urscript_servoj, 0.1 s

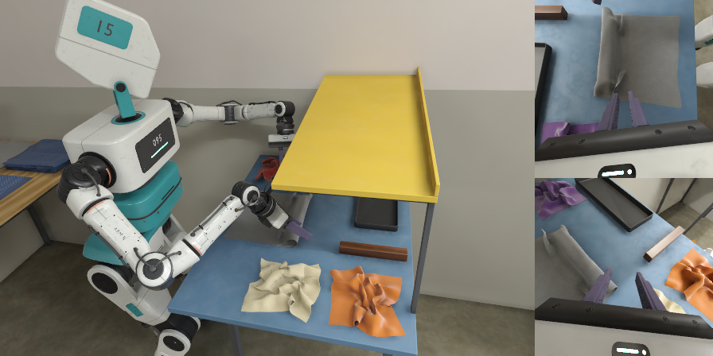R joints 53 22 -55 97 45 -71 16, 582 2 74, 48 42 -77, 66 -75 1, 56. L joints 44 60 -35 98 90 -90 -51, 469 293 78, 8 -41 -91, -98 -20 0, 22. Torso joints 306. Base. Camera 793 -906 841, -27 81 -52, 96 27 -9
servoj([0.9244, 0.3796, -0.9619, 1.6848, 0.7802, -1.2439, 0.2852]) # right
rq_move(144) # right
servoj([0.7680, 1.0533, -0.6179, 1.7161, 1.5729, -1.5629, -0.8855]) # left
rq_move(212) # left
set_torso([0.306])
set_base([0.000, 0.000, 0.0000])

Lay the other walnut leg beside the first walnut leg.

servoj([0.9120, 0.3370, -0.9590, 1.6540, 0.6423, -1.2356, 0.4241]) # right
servoj([0.7511, 1.0786, -0.6105, 1.7574, 1.5789, -1.5574, -0.8576]) # left
rq_move(184) # left
set_base([0.000, 0.000, 0.0004])
